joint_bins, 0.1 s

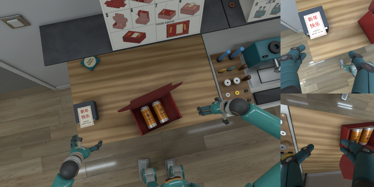R joints 122 85 -92 110 109 -71 -55, 494 -237 192, 14 18 -97, -25 96 14, 70, tips 0 -44 146, 12 43 147, -12 43 147. L joints 79 123 -65 129 -79 49 -77, 418 399 166, 41 -12 -90, -29 -96 -1, 115, tips 0 67 145, 12 -65 147, -12 -65 147. Torso joints 425. Base. Camera 436 120 1193, 18 -2 -98, -15 -99 0

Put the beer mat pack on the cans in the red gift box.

128 128 128 128 128 128 128 142 128 128 128 128 128 128 128 128 128 128 128 128 128 128 128 128 232 128 128 128 128 128 128 128 128 128 128 132 138 122
